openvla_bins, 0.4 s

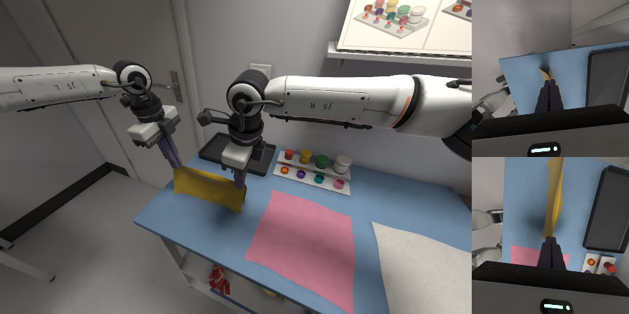R 10 71 469, -4 68 73, 37 -67 64, 2. L -188 20 531, 12 73 68, 37 -66 65, 2. Base. Head 8 40. Camera 478, 0 -77 -64

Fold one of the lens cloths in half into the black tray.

141 93 136 152 135 121 7 140 92 137 153 136 121 7 128 128 128 128 128
